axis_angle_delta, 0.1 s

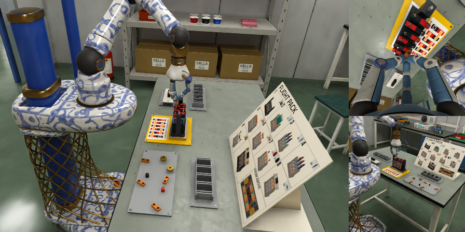R 415 -22 136, 1 0 -100, -100 1 -1, 4, tips 0 -11 146, 7 5 146, -9 4 146. Base. Camera 439 -1007 658, -3 85 -53, 100 6 4

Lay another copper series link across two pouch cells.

position: 0.0 0.0 0.4; rotation: 0.37 0.93 0.01 0.1; gripper: 2.0; thumb: 0.0 -0.7 0.1; index: 0.8 0.5 0.1; middle: -0.7 0.4 0.1
base: 0.0 0.0 0.0
